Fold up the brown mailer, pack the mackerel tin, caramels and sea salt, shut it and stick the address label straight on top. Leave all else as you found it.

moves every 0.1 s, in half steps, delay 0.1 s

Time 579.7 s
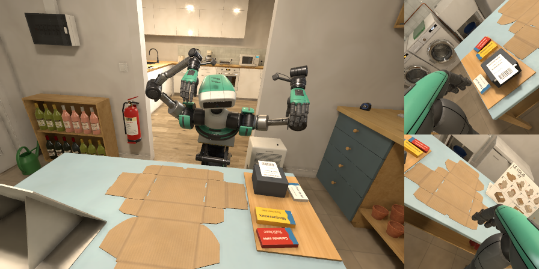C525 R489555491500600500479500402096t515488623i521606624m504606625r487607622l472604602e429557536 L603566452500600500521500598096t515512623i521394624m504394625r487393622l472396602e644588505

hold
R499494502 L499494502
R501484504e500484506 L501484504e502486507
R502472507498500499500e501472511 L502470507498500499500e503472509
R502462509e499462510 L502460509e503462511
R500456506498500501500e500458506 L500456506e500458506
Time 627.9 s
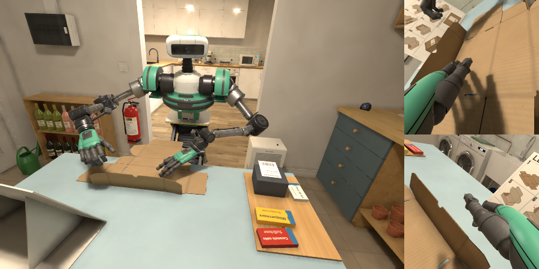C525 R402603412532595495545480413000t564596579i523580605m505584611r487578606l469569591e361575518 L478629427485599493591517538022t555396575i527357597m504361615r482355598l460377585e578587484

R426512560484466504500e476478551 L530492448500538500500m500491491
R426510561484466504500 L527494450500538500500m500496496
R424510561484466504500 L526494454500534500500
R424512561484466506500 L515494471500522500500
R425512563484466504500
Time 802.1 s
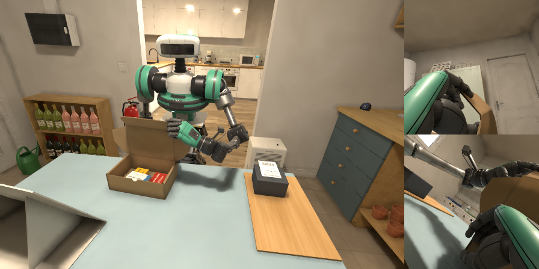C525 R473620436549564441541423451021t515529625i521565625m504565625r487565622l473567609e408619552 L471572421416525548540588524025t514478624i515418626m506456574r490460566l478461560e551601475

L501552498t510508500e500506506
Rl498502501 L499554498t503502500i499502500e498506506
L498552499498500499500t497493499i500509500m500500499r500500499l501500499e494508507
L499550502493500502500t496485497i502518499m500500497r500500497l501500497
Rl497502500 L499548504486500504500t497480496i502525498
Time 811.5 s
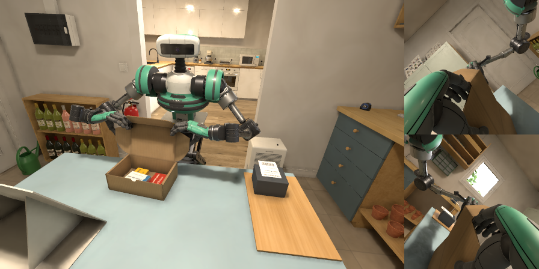C525 R417584441570569481571429503057t518510624i520583625m504582625r487584622l473586609e361592524 L480584427429569513564571469057t517490625i520417625m504418625r488416621l473414609e564595478

R510512501482474497500t495501500m500502500 L491510503484526512500t495499499i501499500
R508508500488482499500 L493508502489518507500
Rt494500500i502499500 Le496498493
L496502501t495500500
Ri502498500m499500500 L496502501500500500500t495500500m499500500
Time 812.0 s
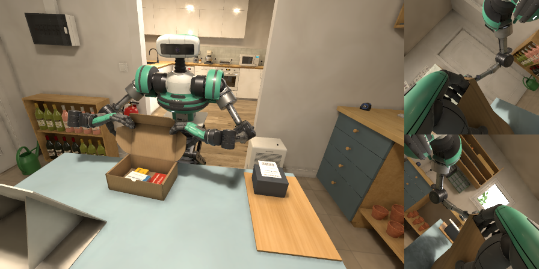C525 R419585441574565485567429520058t516511624i521584626m504584625r487584622l473586609e364593519 L479585428427566517553571454058t516489624i521416625m505416625r488416621l473414609e560595475

Rt495500500m499499500 Lt495500500i501501500
Lt495500500m499500500
Rm500499500
Ri501498500 L498502499
R502504494499498498500 L495502496501502502500i500501500
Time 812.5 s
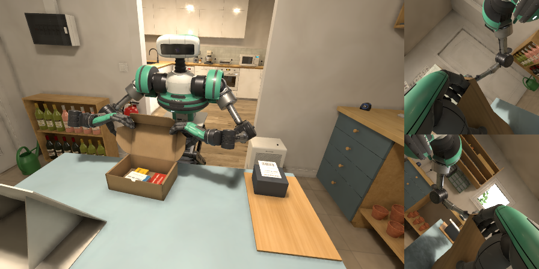C525 R419585441574566485567429520057t515511625i521584626m504583625r487584622l473586609e364593519 L479585428426565517553571454058t515489624i521417625m504417625r488416621l473414609e560595475

R503506482499490489500 L488502484505510510500
R505504468506486481500i501498500 L481504473513514514500m501500500
R506502460514492479500i501497500 L477502466519510512500t496499500
R504502457520498481500 L475500464525502507500
R506502458523502484500i500497500 L474500467530498505500
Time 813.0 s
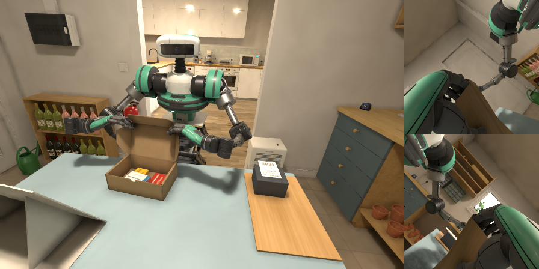C525 R420584435583556494556419519058t514510625i522584625m504583625r487584622l473586609e370594509 L476584422423556530543581459058t514490624i521416625m504417625r488416621l473414609e551596469

R512502460523502484500 L472502469530498505500t497498500
R518502461524504482500i499499500 L469504472528496504500
R523504465522504483500t498502499i499501500 L463504479526496505500t499497500m499500500
R533508472518504482500t499503499i499502500 L457506489522496509500
R537508480513504485500 L457508498518496509500t500497500i500499500
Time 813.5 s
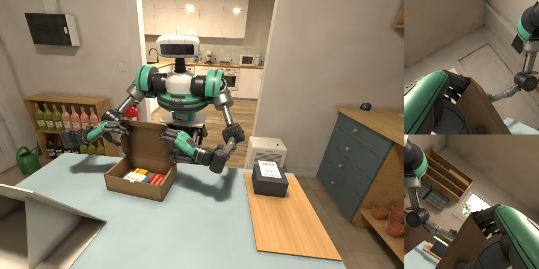C525 R424585426590543503543410500058t513509624i521581625m504583625r487584622l473586609e378596502 L468585416420543541539590482058t513490624i521418625m504417625r488416621l473414609e541596465

R524504490507502492500t500503500 L475506501
R501500496t501502500 L498500499504498499500t502497500
R473498500507500506500t502502501e482484499 L524498490504500493500e517484491
R453498505508500509500t503501501e472478502 L544498484503502490500t502498500
R447492516502500501500e476490512 L555492491501500498500t502499500
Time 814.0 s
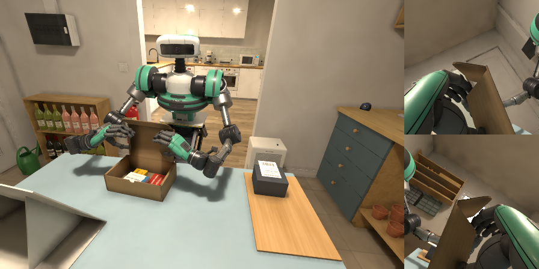C525 R424585424591541505541409494056t513512624i521583625m504583625r487584622l473586609e376594501 L467585414419540543539591489056t513488624i521417625m504417625r488416621l473414609e542595464

R451488525495502490500e482504524 L556488502499498510500
R451484531488508490500t502500500 L557484506494492515500t502500500
R450484529485514495500t501499500 L558482502488486511500t501501500
R452484521490516505500t500499500 L552486499490484497500
R456486514497518516500 L547486495491482487500
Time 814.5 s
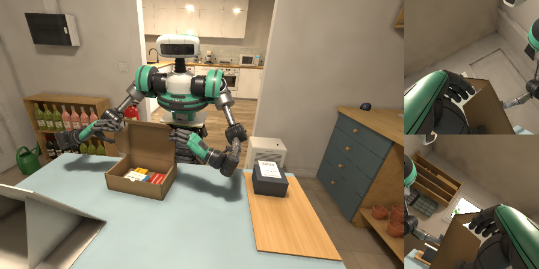C525 R410582430593537495537407498056t516511625i521583625m504583625r487584622l473586609e370595511 L482582414414537535534593486056t516488624i521417625m504417625r488416621l473414609e551596470

R457488510502520521500 L544486492491480481500
R464488510503518520500 L538488492493484481500
R479492506500510513500 L522494496497490489500
R493498502501502504500
L500500500500500500500
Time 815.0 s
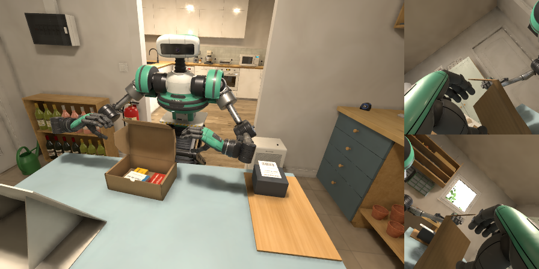C525 R402580432585550483550414492057t515511625i521583625m504583625r487584622l473586609e364592518 L491580412416550521548587487056t515488624i521417625m504417625r488416621l473414609e560594474

hold
hold
hold
hold
hold
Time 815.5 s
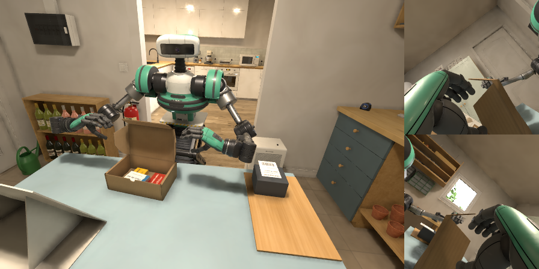C525 R402580432585550484549414492057t515511625i521583625m504583625r487584622l473586609e364592518 L491580412416550521548587487056t515488624i521417625m504417625r488416621l473414609e560594474

hold
Re514514494
Re531528486
Re541532483
Re542528479
Re534520483
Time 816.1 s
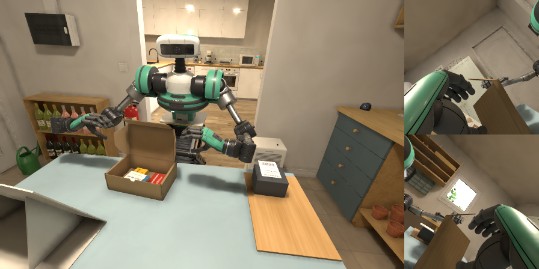C525 R402580432585550484549413492057t515511625i521583625m504583625r487584622l473586609e372598514 L491580412416550521548587487056t515488624i521417625m504417625r488416621l473414609e560594473

hold
R500500500
hold
hold
R500496500519512514500t500503500i500497500m500497500r500497500l500497500 L500496500511488478500t500497500i500504500m500503500r500503500l500505500
